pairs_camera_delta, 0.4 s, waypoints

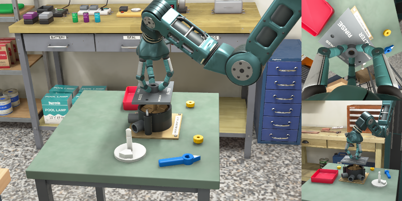R 10 -46 1226, 4 90 43, 23 41 -88, 26, tips 0 -21 152, 18 10 152, -20 12 152. Base. Camera 1485, -4 -90 -43

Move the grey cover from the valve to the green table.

position x=+0 y=-2 z=-3 rotation rx=+0.0 ry=+0.0 rz=+0.0 grip=-15 thumb thumb_x=-1 thumb_y=+24 thumb_z=-13 index index_x=-24 index_y=-13 index_z=-15 middle middle_x=+27 middle_y=-22 middle_z=-20 | base forward=+0 left=+0 turn_left=+0.0
